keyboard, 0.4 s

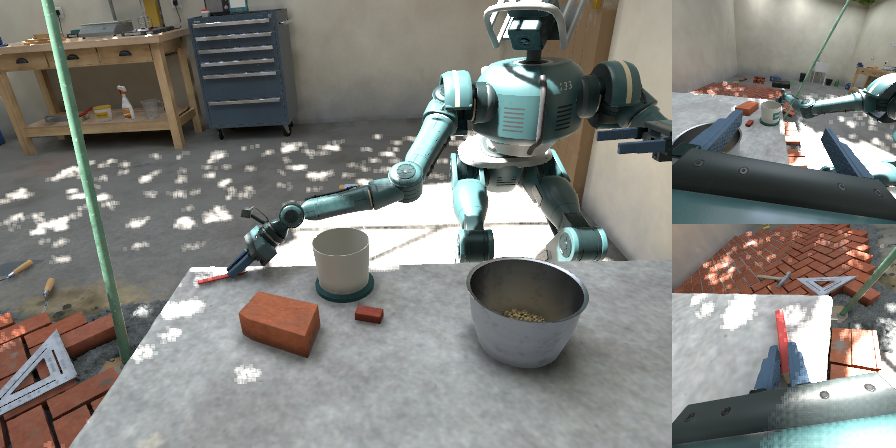R -311 624 992, -78 57 -26, -31 1 95, 13. L 528 317 892, -98 7 17, 18 11 98, 110. Camera 640, -3 46 89, 100 8 0

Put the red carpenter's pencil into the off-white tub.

R> r33 x13
